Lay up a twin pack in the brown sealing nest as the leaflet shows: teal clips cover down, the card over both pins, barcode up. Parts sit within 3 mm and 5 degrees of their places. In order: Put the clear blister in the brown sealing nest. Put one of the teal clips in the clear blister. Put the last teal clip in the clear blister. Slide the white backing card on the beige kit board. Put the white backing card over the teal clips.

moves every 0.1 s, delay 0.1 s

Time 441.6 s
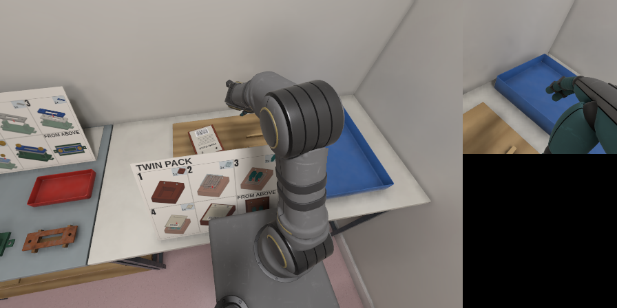C557 R525637387491593535594496535080t513477596i518601597m503602598e523551297 E490557

R500500500
hold
hold
R500500501
hold
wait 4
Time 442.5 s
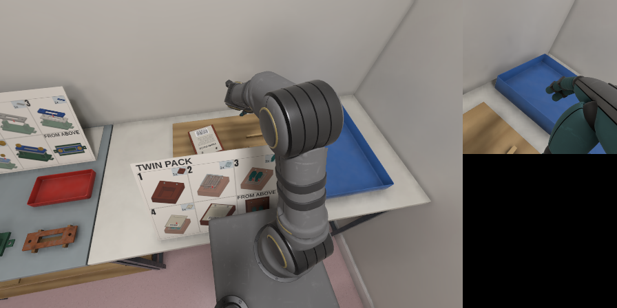C557 R525637387491593535594496535080t513477596i518601597m503602598e523551297 E490557

hold
hold
hold
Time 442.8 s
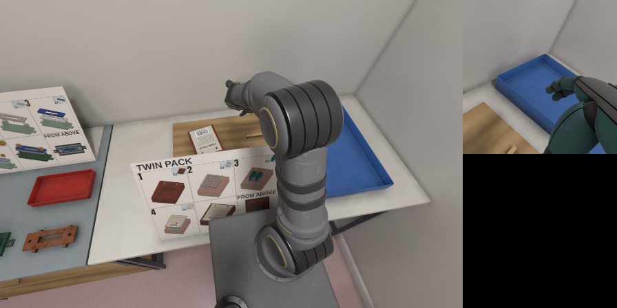C557 R525637387491593535594496535080t513477596i518601597m503602598e523551297 E490557

done
